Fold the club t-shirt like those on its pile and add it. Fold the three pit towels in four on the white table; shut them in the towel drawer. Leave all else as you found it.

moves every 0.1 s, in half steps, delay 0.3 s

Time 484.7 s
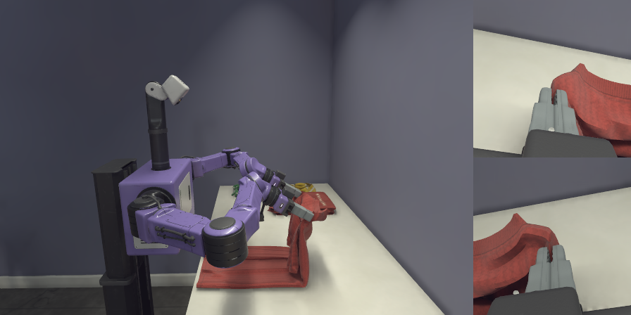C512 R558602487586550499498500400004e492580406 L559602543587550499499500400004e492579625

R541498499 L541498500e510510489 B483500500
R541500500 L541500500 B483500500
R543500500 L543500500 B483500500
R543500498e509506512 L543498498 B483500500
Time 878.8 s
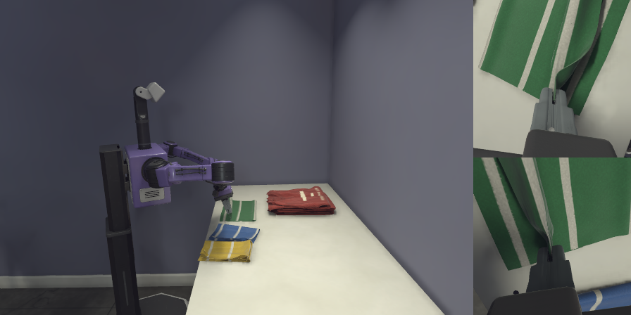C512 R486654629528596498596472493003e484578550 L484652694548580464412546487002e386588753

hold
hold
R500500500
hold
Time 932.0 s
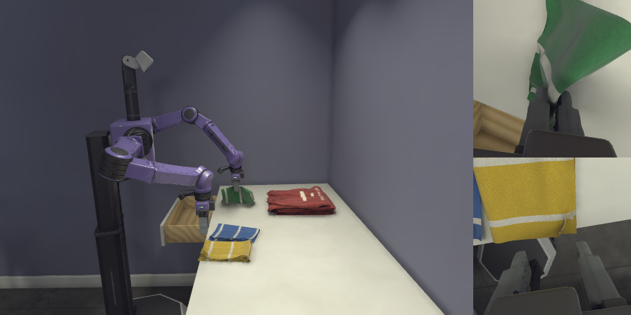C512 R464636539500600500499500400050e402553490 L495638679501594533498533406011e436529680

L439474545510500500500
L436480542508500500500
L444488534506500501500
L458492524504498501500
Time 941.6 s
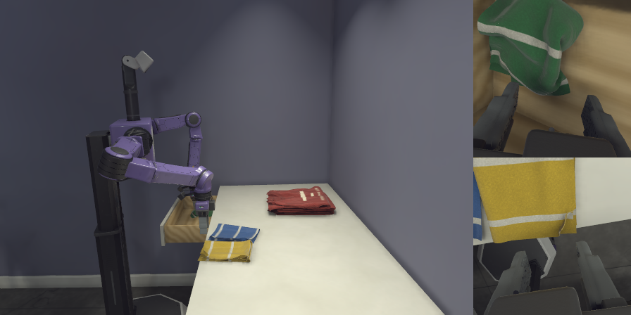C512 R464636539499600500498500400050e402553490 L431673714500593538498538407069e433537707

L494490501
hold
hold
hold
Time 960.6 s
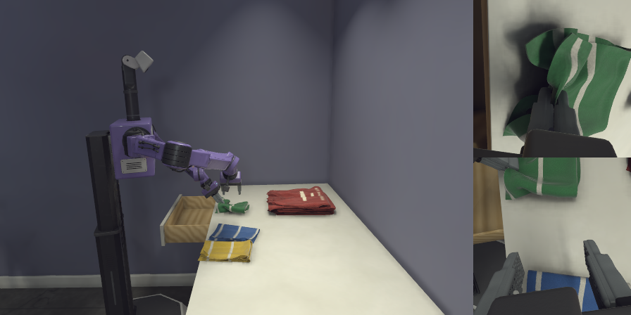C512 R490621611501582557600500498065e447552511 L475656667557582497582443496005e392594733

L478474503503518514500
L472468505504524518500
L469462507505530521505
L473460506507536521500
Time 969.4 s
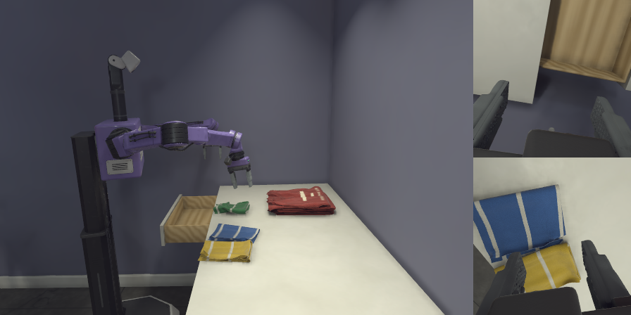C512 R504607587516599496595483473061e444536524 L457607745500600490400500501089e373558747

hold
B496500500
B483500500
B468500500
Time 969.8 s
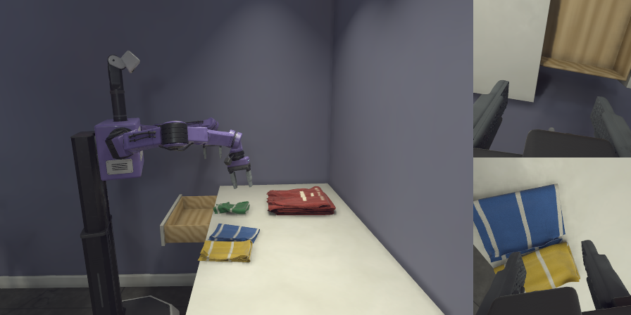C512 R504606586516599495595483473061e444536524 L457606745500600491400500502089e374558747

R489494496500500498500 B459500500
B459500501
B468500501
B484500500
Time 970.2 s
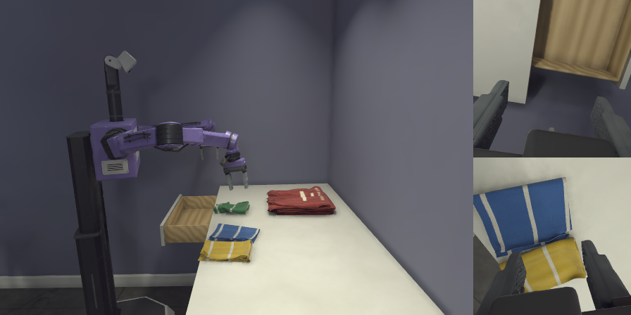C512 R497607585516599495595484473061e438536523 L450607743499600491400499502089e367558745

hold
hold
hold
hold
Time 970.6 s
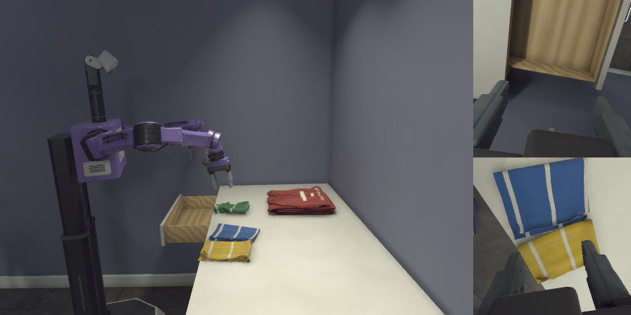C512 R483605581518598495595482473061e425536519 L436605740501600491400501502089e354558742

hold
hold
hold
hold
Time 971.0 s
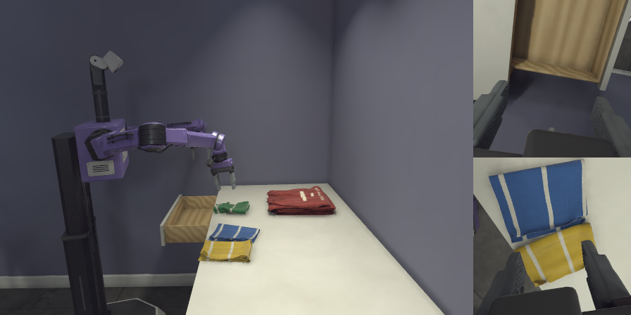C512 R485607581517599495595483473061e425536519 L438606740500600491400500502089e354558742

hold
hold
hold
R498498500
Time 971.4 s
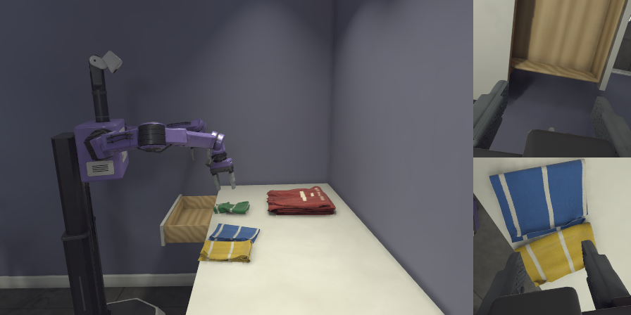C512 R485607582517599495595483473061e425536519 L438607740500600491400500502089e354558742

R502502500
R502508500e500508500 L502508500e500508500
R500520500e500520500 L500520500e500520500
R498538500e500538500 L498538500e500538500
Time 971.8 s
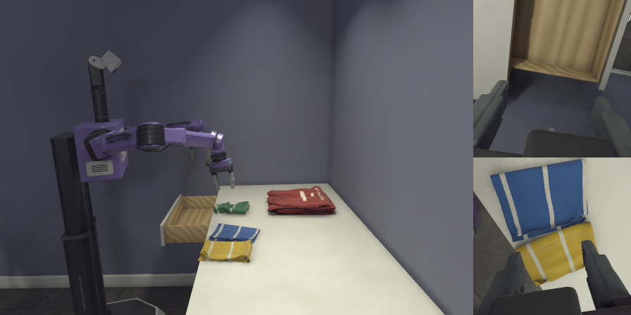C512 R485606582517598495595483473061e425536519 L438606740500600491400500502089e354558742

R500554500e500550500 L498554500e500550500
R500566500e500558502 L500566500e500556500
R502566500e500560500 L502566500e500558500
R500562500e500560500 L500562500e500560500
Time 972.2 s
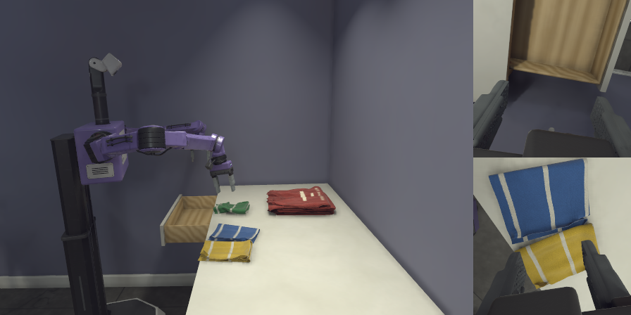C512 R485611581517598495595483473061e425539519 L438610740500600491400500502089e354561742

R500560500e500560500 L500558500e500560500
R498558500e500558500 L498558500e500560500
R500556500e500556500 L500556500e500558500
R500552500e500556500 L500554500e500556500
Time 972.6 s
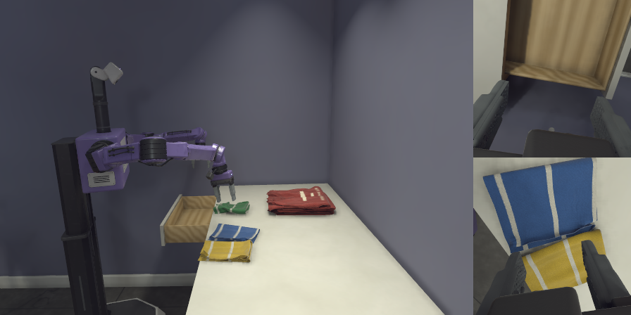C512 R485622582517598495595483473061e425548520 L438621740500600491400500502089e354571742

R500544500e498552499 L500544500e500552500
R500528500e498538499 L500528498e500538500
hold
hold
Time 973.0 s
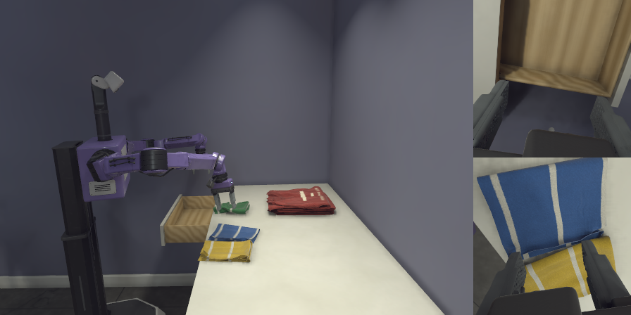C512 R485631582517598495595483473061e425558520 L438631740500600491400500502089e354581742

hold
hold
R500504500
R502516500500500502500
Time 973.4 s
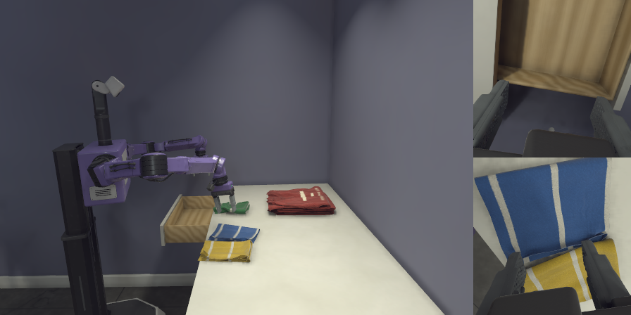C512 R485633582517598495595483473061e425563519 L438633740500600491400500502089e354585742

R504532501501502506500
R509550502502502510500
R513566503505502511500
R515576505505502513500
R517580504505504513500e520542530
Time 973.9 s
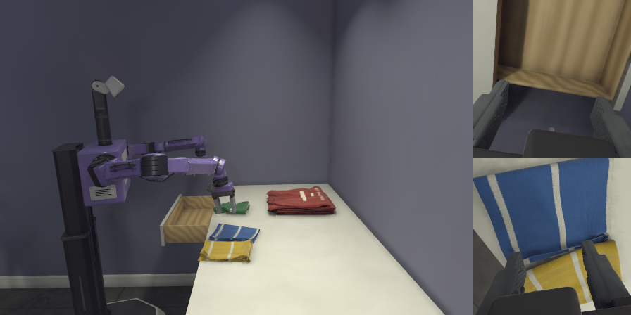C512 R485635582516599495595484472061e425563520 L438633740500600491400500502089e354585742

R515578505506504515500e518546531
R515576503503504514500e516550531
R513564501503502512500e513540530
R509548502
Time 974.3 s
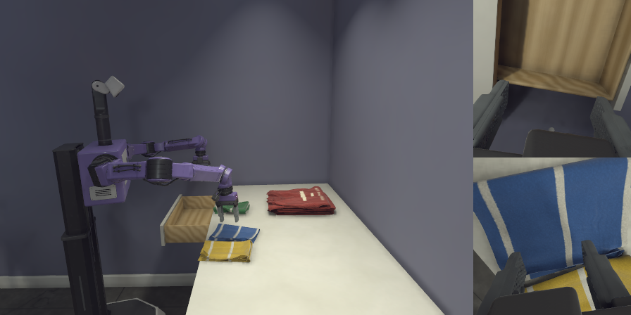C512 R487645582509600497595491471061e428569525 L438633740500600491400500502089e354585742

R506530501503500503500
R502520501
R500514500
R500514500 L500500500
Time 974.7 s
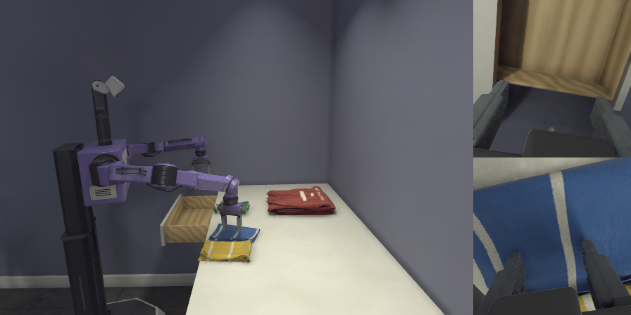C512 R490658583500600499595499469061e431576530 L438633740500600491400500502089e354585742

R500514500
R500514500
R494510501
R488504503500500500497
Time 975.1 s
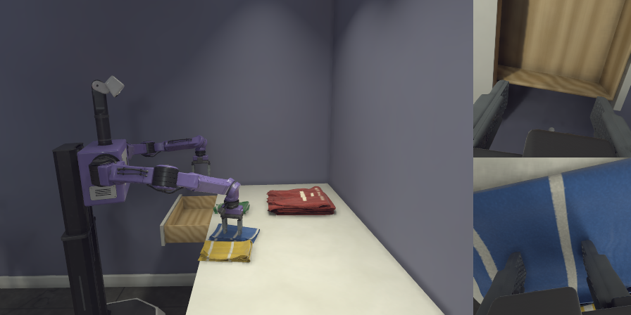C512 R490661583500600500595500469061e431577531 L438633740500600491400500502089e354585742

R481504507
R475504508
R471504509
R469504509
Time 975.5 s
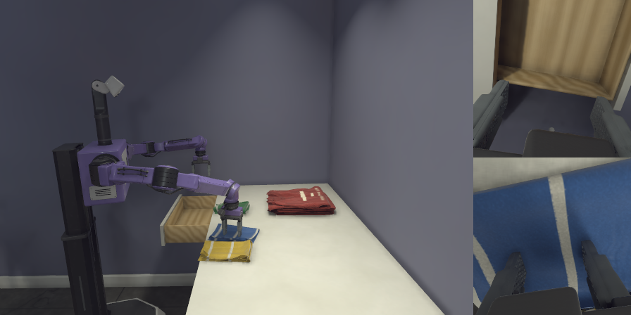C512 R490663583500600500595500469058e431577531 L438633740500600491400500502089e354585742

R475504506
R481504505
R488504503
hold
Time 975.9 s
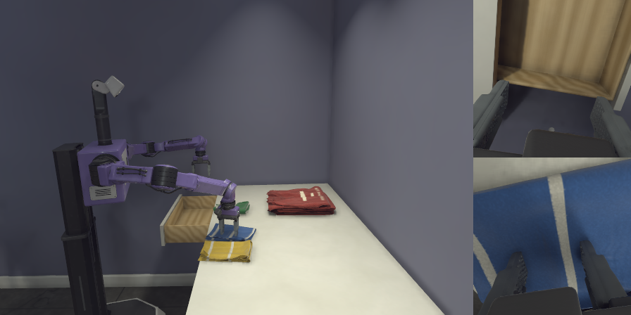C512 R486663584500600500595500469058e431576529 L438633740500600491400500502089e354585742

hold
hold
R492504502
R484504504
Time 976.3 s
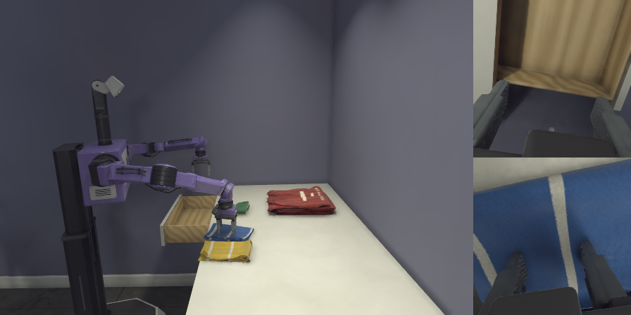C512 R483663585500600500595500469058e430576528 L438633740500600491400500502089e354585742

R475504506
R469504509
R465504510e495502487
R463504511
R463504511
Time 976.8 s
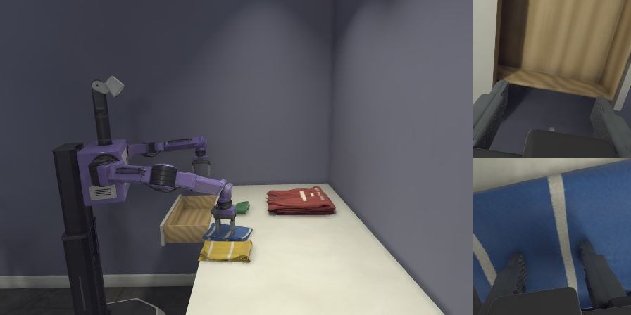C512 R482663586500600500595500469058e430575528 L438633740500600491400500502089e354585742

R463504511
R469504509
R477500508500500500504
R482484504497500495500
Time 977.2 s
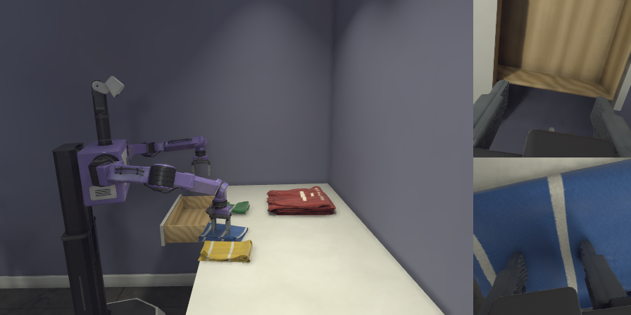C512 R476663588500600500595500469058e429575526 L438633740500600491400500502089e354585742

R488464501495500487503
R488456503492500475500
R484456504488500466504e490468484
R475460508487500462500
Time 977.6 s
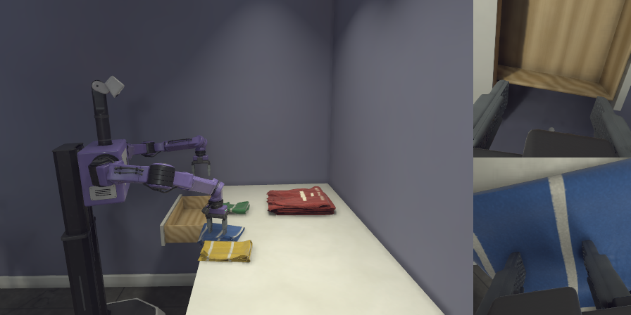C512 R472662589501600500595499469062e429574525 L438633740500600491400500502089e354585742

R466462512486500460504
R459466516486500460500
R453470517486500458503
R455476517486500458500
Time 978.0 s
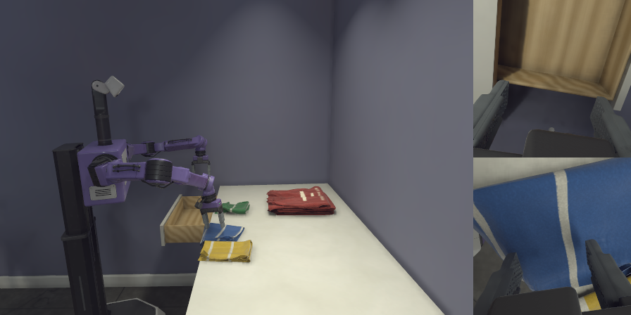C512 R470656589515599495594484470069e427568522 L438633740500600491400500502089e354585742

R456482515488500458500e513480544
R460490514486500460500e517486555
R462496513486500460505e521492563
R462502513486500458500
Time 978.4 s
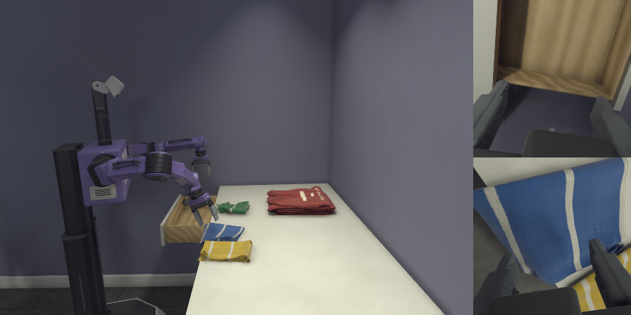C512 R463650592538592487587460472076e428563525 L438633740500600491400500502089e354585742

R460506512488500458500
R462508513488500458500
R468510512488500458504
R473514508486500458500
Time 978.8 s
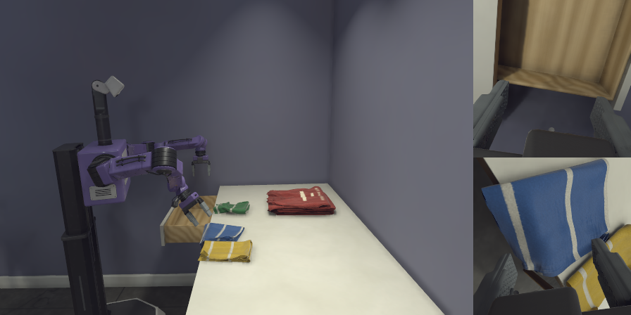C512 R456649594560577480573436477081e431561535 L438633740500600491400500502089e354585742

R477520508486500460500e502530619
R481538507486500460500e496550620
R483558506488500460500e486572625
R489560505490500465500
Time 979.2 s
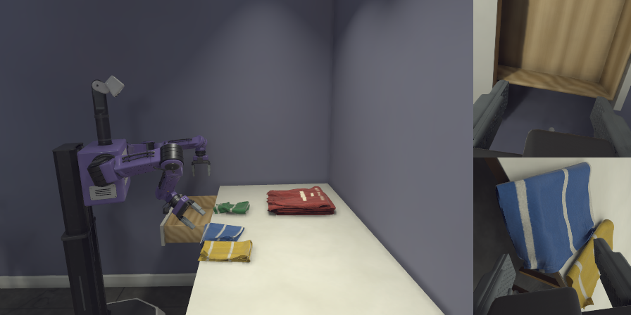C512 R450651596577558474555419482085e434562554 L438633740500600491400500502089e354585742

R493552504494498475500
R497532503497498486500
R498516500499500494500
hold
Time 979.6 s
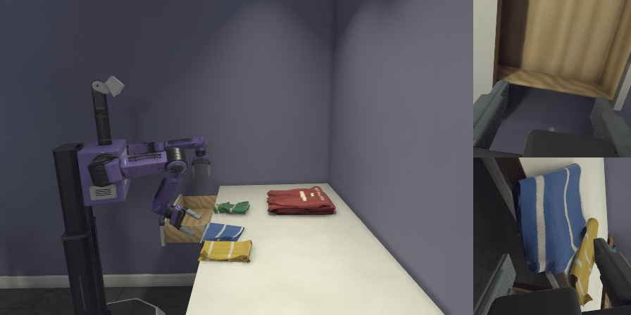C512 R447657597587539471538408488085e432572574 L438633740500600491400500502089e354585742

hold
hold
R502510500499500496500
R507518496499500494500
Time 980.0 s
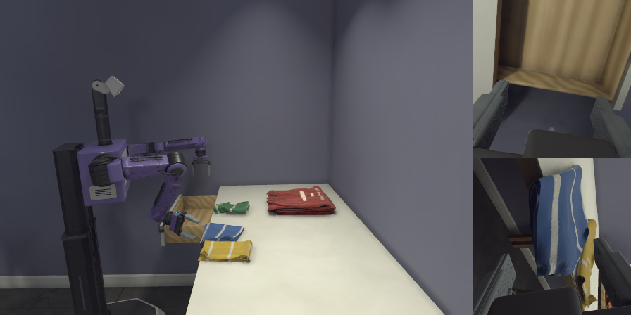C512 R447662597590531471529405490085e430576580 L438633740500600491400500502089e354585742

R522520491496500491500
R540514486496500491500e504518489
R553508481496500491500e509514475
R555504481498500492500
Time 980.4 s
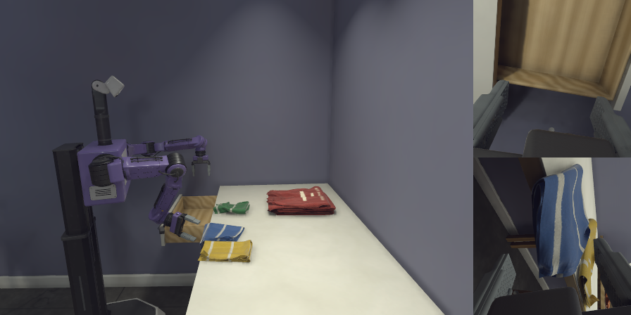C512 R448664597591529470527404491085e430577581 L438633740500600491400500502089e354585742

R547502483
R534498488
R521494493
R510488498
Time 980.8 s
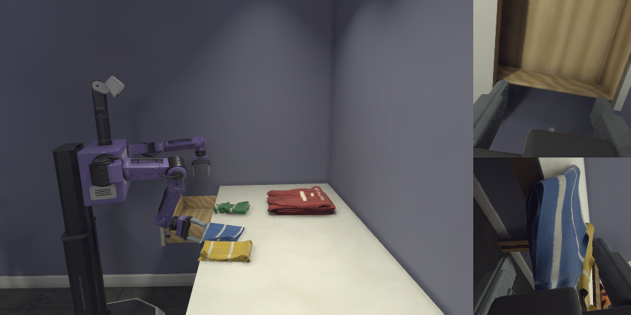C512 R456666594592523469522403493085e431580578 L438634740500600491400500502089e354585742

R504482499
R502478500500500500490
R498476500e503484493
R492476502500500500475
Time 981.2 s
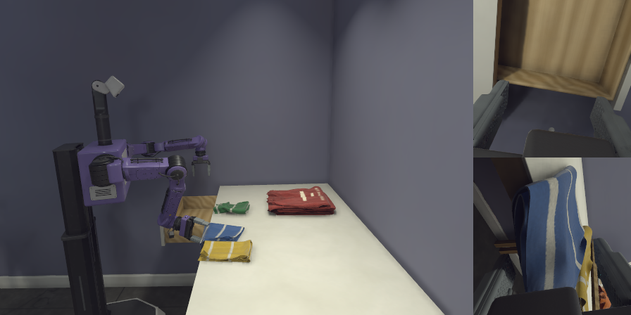C512 R459665593593523470522403493085e432579576 L438633740500600491400500502089e354585742

R492476502
R494476501500500502491
R498482500
R502486500500500502500
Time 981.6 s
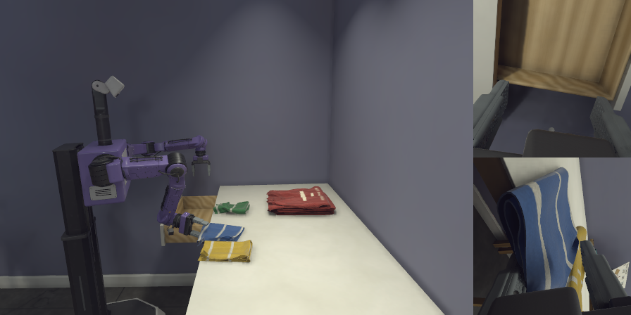C512 R459661593592523470522403493059e432576575 L438633740500600491400500502089e354585742

hold
hold
hold
hold
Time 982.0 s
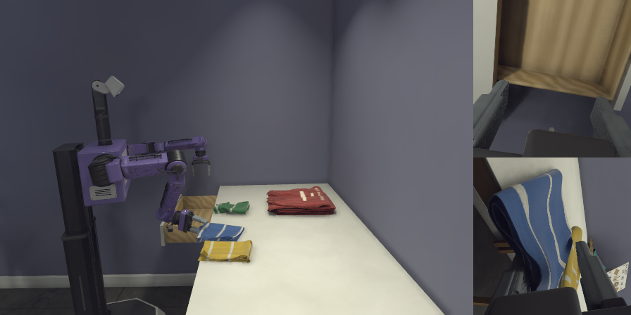C512 R459658593592524470523403493050e432573574 L438633740500600491400500502089e354585742

R500504500500500500490
R498508500500500500480
R496512501
R496514501500500500490
R496514501
